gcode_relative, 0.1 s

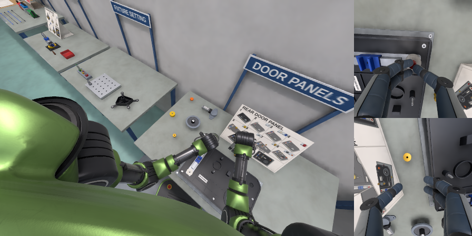R 499 -219 132, 0 0 -100, -91 42 0, 43, tips 0 -31 145, 12 30 147, -12 30 146. L 441 -62 94, 0 0 -100, 93 -36 0, 0, tips 0 8 144, 12 -8 145, -12 -7 145. Base. Camera 95 25 930, 49 20 -85, 37 -93 0

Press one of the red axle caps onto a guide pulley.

T1 G91 G1 X0.0 Y0.0 Z0.0 A0.0 B0.0 C0.0 S43.9
T2 G91 G1 X0.8 Y-1.0 Z1.2 A0.0 B0.0 C0.0 S22.8
T2 M100 (thumb) 0.0 1.5 -0.6
T2 M100 (index) 0.0 -1.5 -0.5
T2 M100 (middle) 0.0 -1.4 -0.7
